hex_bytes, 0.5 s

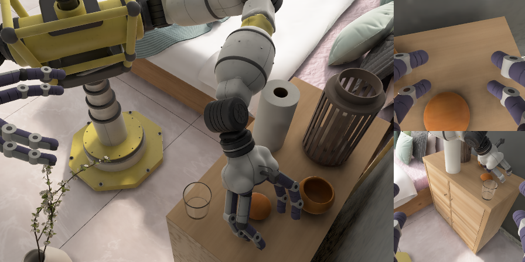R -358 613 529, 92 37 16, 18 -2 -98, 202, tips 29 -117 235, 29 116 235, -29 116 235, -29 -116 235. L 202 877 356, 39 76 -52, -80 0 -60, 107, tips 29 67 235, 29 -66 235, -29 -67 235, -29 66 235. Camera 927, 0 79 61, 100 0 0

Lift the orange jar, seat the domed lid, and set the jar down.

8008008018008008000008008008008008008008008008008008008006676C96D9A2180958F7888007E68048008197FD80081F8008007E47FF
